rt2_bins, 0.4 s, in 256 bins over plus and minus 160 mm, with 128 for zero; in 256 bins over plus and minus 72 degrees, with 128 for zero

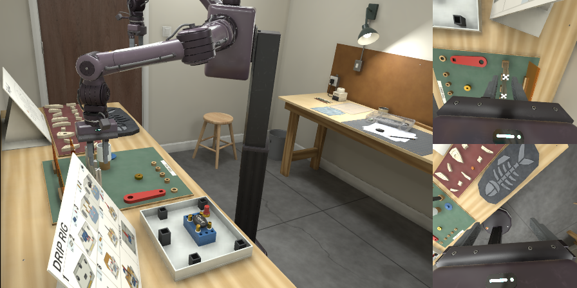R 505 -183 393, 0 0 -100, 0 -100 0, 110. L 372 567 176, 0 1 -100, 82 58 0, 30. Base. Camera -58 1468 655, 8 -92 -39, -99 -12 8

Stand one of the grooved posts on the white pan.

0 128 128 128 128 128 128 0 132 127 124 128 128 128 186 128 128 128
